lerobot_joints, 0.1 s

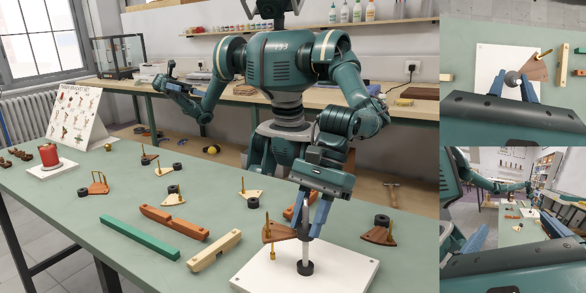R joints -2 33 25 129 -60 82 -67, 325 -194 275, 17 98 -7, 92 -13 36, 110. L joints 57 36 -24 57 -132 78 -13, 666 414 123, 49 -9 -87, -18 -98 0, 32. Torso joints 460. Base. Camera 1159 649 498, -70 -62 -35, -63 77 -8
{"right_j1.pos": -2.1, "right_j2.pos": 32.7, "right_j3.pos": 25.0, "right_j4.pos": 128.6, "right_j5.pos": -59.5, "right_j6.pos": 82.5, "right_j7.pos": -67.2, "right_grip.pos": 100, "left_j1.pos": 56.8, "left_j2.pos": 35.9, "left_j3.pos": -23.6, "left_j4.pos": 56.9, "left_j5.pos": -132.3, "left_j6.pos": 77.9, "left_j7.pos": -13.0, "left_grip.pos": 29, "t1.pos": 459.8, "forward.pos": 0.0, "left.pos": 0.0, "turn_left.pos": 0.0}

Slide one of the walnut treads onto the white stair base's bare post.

{"right_j1.pos": -2.1, "right_j2.pos": 32.7, "right_j3.pos": 25.0, "right_j4.pos": 128.6, "right_j5.pos": -59.5, "right_j6.pos": 82.5, "right_j7.pos": -67.1, "right_grip.pos": 100, "left_j1.pos": 54.1, "left_j2.pos": 34.9, "left_j3.pos": -22.9, "left_j4.pos": 55.4, "left_j5.pos": -133.0, "left_j6.pos": 74.5, "left_j7.pos": -14.1, "left_grip.pos": 19, "t1.pos": 459.7, "forward.pos": 0.0, "left.pos": -0.2, "turn_left.pos": 0.0}
